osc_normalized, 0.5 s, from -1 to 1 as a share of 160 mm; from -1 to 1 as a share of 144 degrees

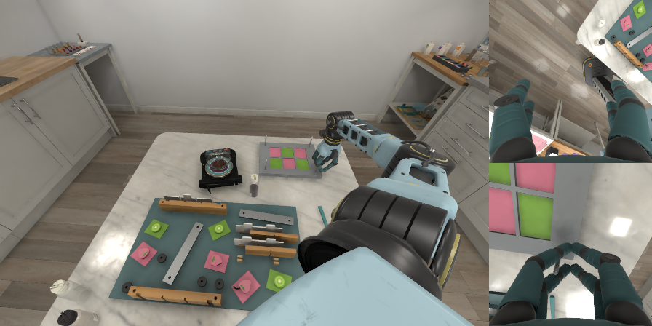R 303 -679 59, 0 0 -100, -60 -80 0, 0, tips 19 -5 131, 19 8 131, -19 7 131, -19 -7 131. L 358 370 476, 0 0 -100, -18 -98 0, 112, tips 19 66 131, 19 -66 131, -19 -66 131, -19 66 131. Base. Head -43 46. Camera 112 -56 653, 51 -48 -71, -68 -73 0

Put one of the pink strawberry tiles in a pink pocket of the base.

[-0.336, 0.249, -0.028, 0.002, 0.001, 0.000, 1.00, 0.000, 0.000, 0.000, 0.000, 0.010, 0.002, 0.000, 0.000, 0.000, 0.000, 0.000, 0.000, 0.003, -0.003, 0.000, 0.000, 0.000, 0.000, -1.00, 0.000, 0.000, 0.000, 0.000, 0.000, 0.000, 0.000, 0.000, 0.000, 0.000, 0.000, 0.000, 0.001, -0.001, 0.000, 0.000, 0.000]
